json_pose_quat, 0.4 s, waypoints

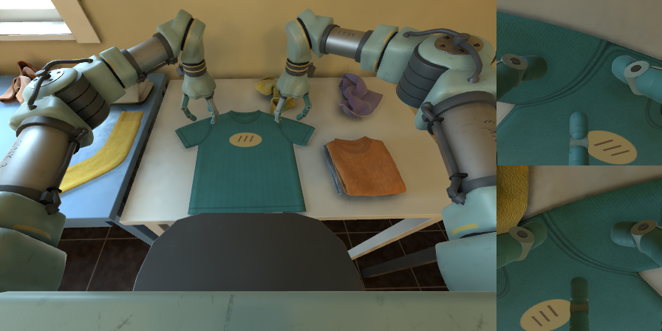R 617 -129 846, 0 0 -100, -96 -29 0, 59, tips 0 -38 146, 32 19 147, -32 19 147. L 613 140 846, 0 0 -100, 96 -28 0, 60, tips 0 38 147, 33 -19 147, -33 -19 147. Base. Head 0 54. Camera 100 0 1284, 58 0 -82, 0 -100 0
{"right": {"position": [0.617, -0.129, 0.846], "rotation": [0.001, 0.805, -0.594, 0.000], "gripper": 0.059, "thumb": [0.000, -0.038, 0.146], "index": [0.032, 0.019, 0.147], "middle": [-0.032, 0.019, 0.147]}, "left": {"position": [0.613, 0.140, 0.846], "rotation": [0.000, -0.799, -0.601, 0.001], "gripper": 0.060, "thumb": [0.000, 0.038, 0.147], "index": [0.033, -0.019, 0.147], "middle": [-0.033, -0.019, 0.147]}, "base": [0.000, 0.000, 0.000], "head": [0.000, 0.948]}

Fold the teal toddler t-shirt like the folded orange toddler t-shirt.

{"right": {"position": [0.619, -0.130, 0.827], "rotation": [0.001, 0.888, -0.460, -0.001], "index": [0.033, 0.019, 0.147], "middle": [-0.033, 0.019, 0.147]}, "left": {"position": [0.615, 0.142, 0.827], "rotation": [0.001, -0.884, -0.467, 0.002]}, "head": [0.001, 0.948]}
